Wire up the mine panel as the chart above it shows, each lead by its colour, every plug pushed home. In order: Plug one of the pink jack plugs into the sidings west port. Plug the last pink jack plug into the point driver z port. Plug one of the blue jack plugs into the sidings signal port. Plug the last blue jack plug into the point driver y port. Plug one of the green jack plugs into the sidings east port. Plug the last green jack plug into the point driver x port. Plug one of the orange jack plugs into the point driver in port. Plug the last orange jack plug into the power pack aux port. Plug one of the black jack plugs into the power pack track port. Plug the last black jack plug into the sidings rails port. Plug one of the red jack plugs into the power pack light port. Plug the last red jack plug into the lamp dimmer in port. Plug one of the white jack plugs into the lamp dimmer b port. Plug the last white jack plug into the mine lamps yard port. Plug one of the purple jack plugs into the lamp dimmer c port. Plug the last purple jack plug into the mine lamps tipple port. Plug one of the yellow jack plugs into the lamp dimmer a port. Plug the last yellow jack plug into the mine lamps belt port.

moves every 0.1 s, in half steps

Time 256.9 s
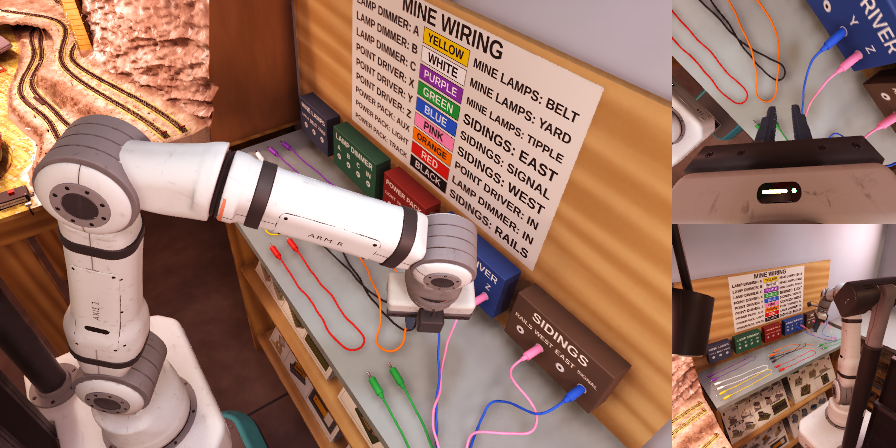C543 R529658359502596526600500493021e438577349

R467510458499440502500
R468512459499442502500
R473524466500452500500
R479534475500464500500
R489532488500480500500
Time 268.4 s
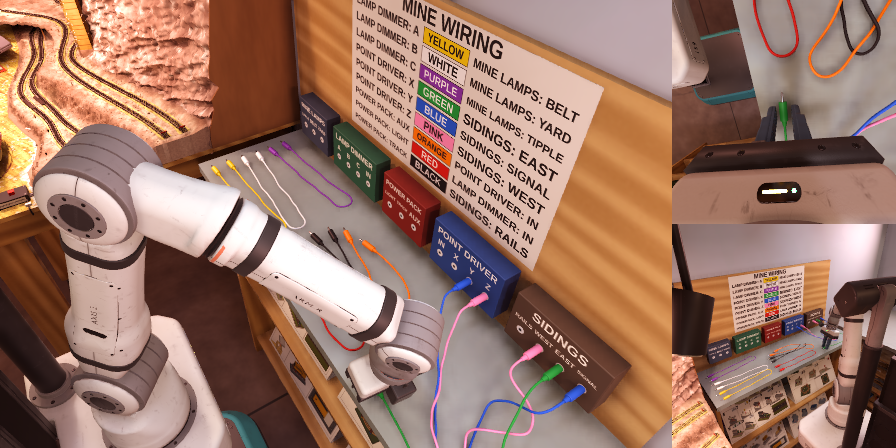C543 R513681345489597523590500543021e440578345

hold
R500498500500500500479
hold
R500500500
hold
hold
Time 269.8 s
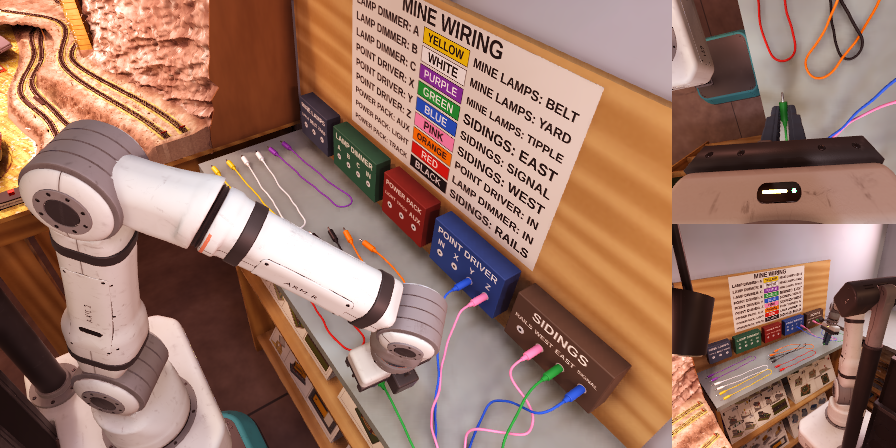C543 R513671345489597523591500542010e435576346

R515436530500534500500
R522458543499548502500
R527478550502556501500
R530488552502558501500
R529488551500560500500
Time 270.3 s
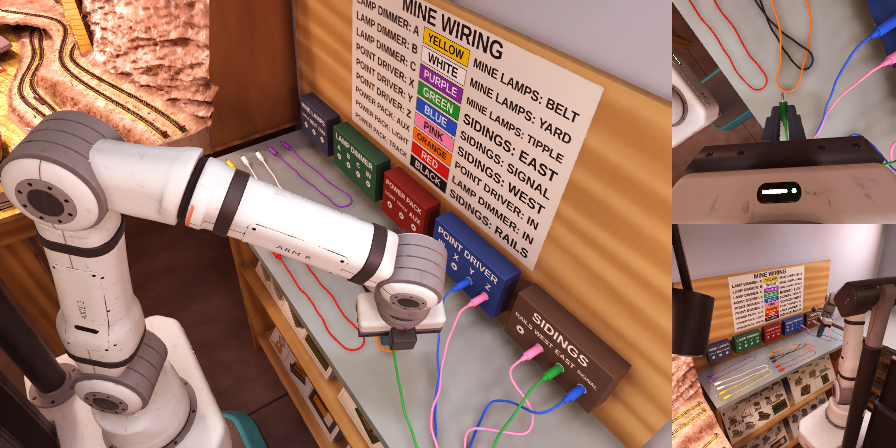C543 R519661356499597526600501501011e431575349

R527488550498560499500
R526490551500560500500
R529490551500560500500
R529490551500560500500
R527488550500558500500
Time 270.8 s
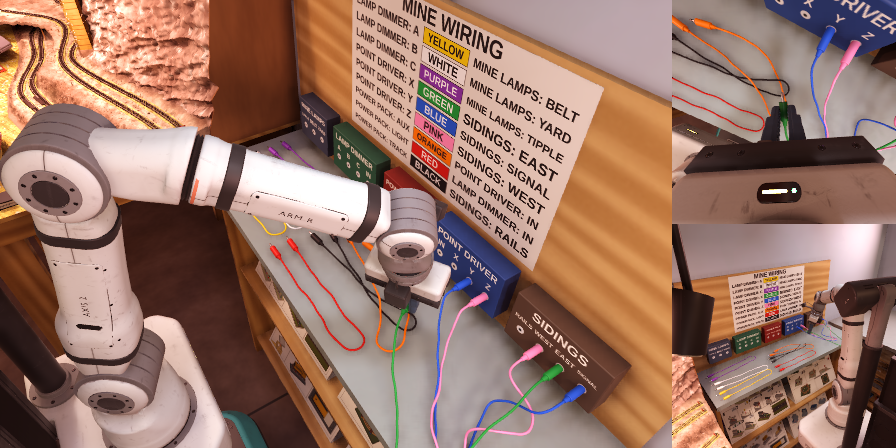C543 R526658370513597522586500448011e429575351

R527490550501558498500
R535496553500558497500
R542506554498552499500
R544518545500534500500
R539526534502516501500
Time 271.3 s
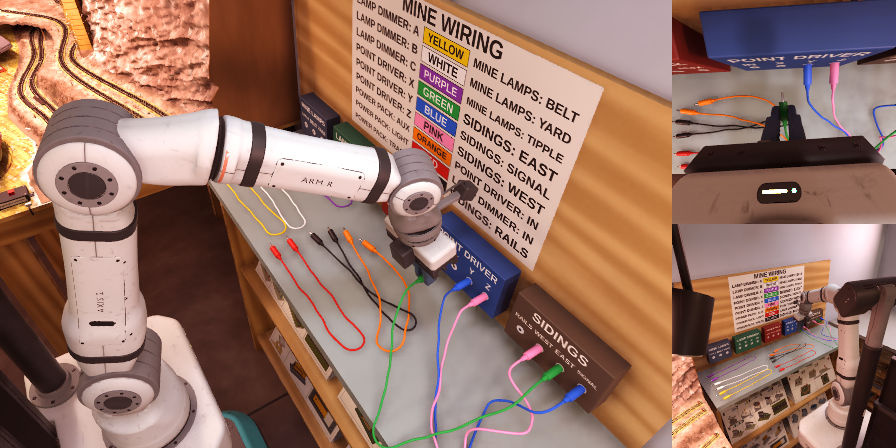C543 R535659384522597513554500416011e435577356

R528520520
R517512511
hold
hold
R500502500
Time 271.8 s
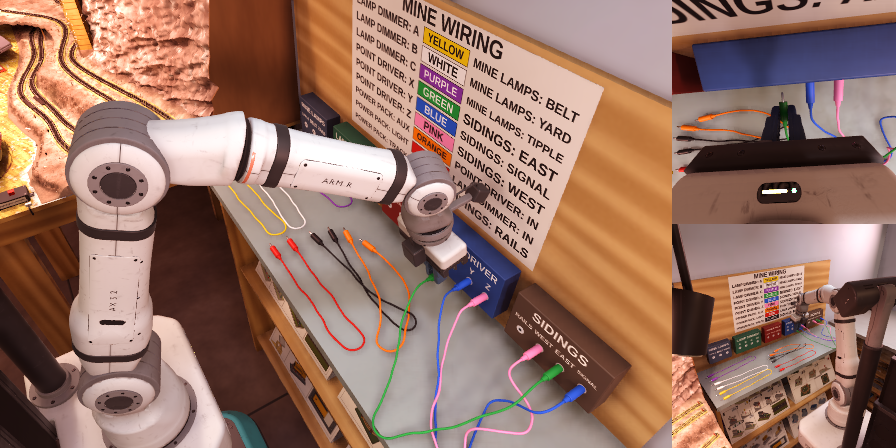C543 R540662386522597514552500415011e440578357

hold
R500500500
hold
hold
R498498499
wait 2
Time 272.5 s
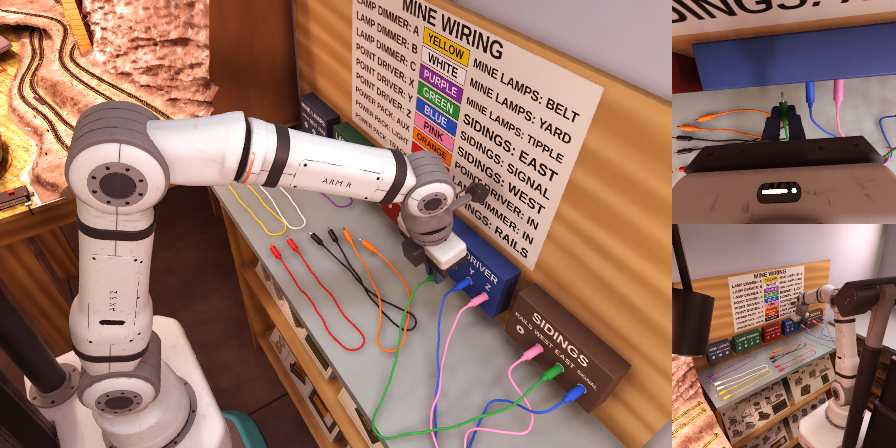C543 R539662386522597514552500415011e440578357

hold
hold
R505500504
R512500507
R515500510
R514500508
